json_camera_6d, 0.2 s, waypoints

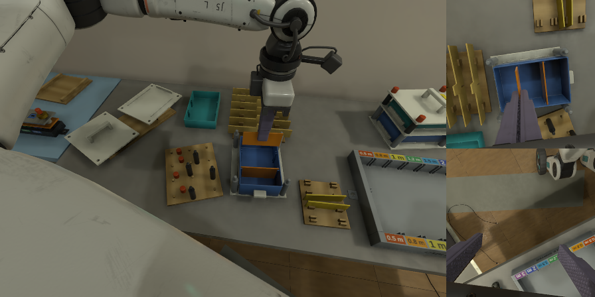R 497 212 186, 0 62 78, -69 -56 45, 128. L 95 -33 502, 0 62 78, -6 78 -62, 2. Base. Head 29 52. Camera 496, 0 -62 -78
{"right": {"position": [0.497, 0.212, 0.186], "rotation": [-0.721, 0.543, -0.430, -0.693, -0.563, 0.450], "gripper": 0.128}, "left": {"position": [0.095, -0.033, 0.502], "rotation": [0.998, 0.049, -0.034, -0.060, 0.780, -0.623], "gripper": 0.002}, "base": [0.000, 0.000, 0.000], "head": [0.500, 0.901]}

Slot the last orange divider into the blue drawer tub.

{"right": {"position": [0.498, 0.212, 0.186], "rotation": [-0.721, 0.543, -0.430, -0.693, -0.563, 0.450], "gripper": 0.128}, "left": {"position": [0.096, -0.026, 0.510], "rotation": [0.997, 0.070, -0.007, -0.060, 0.784, -0.618], "gripper": 0.002}, "base": [0.000, 0.000, 0.000], "head": [0.500, 0.901]}
